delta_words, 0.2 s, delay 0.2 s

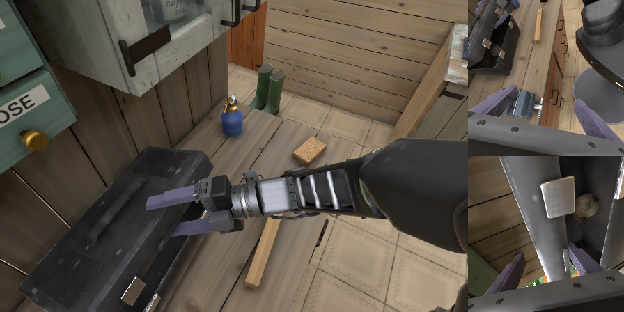R -138 476 257, -96 29 -4, 29 95 -14, 79. L 19 408 -263, -2 78 62, 78 41 -48, 110. Camera 707, -1 76 66, 100 1 0

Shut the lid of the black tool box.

R right 9 down 33 near 4 tipnear 4 tipright 9 open 21 L right 0 tipaway 0
